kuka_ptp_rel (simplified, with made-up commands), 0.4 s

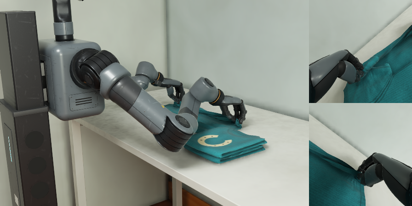R joints 25 48 -39 110 6 -63 62, 645 -204 29, 32 -3 -95, 94 -7 32, 0, tips 18 48 120, 25 61 125, 6 58 124, -13 53 121. L joints 29 47 -46 118 7 -69 62, 605 123 47, 30 -1 -96, -95 7 -30, 0, tips 17 -46 121, 24 -58 125, 6 -56 124, -13 -51 121. Torso joints 533. Base. Camera -431 -1353 507, 51 82 -25, 85 -53 -3

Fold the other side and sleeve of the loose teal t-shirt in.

R: PTP_REL {A1 -0.52, A2 -0.03, A3 -0.06, A4 0.08, A5 -1.24, A6 0.53, A7 0.49}
L: PTP_REL {A1 -0.89, A2 0.10, A3 -0.20, A4 0.37, A5 -1.09, A6 0.40, A7 0.43}
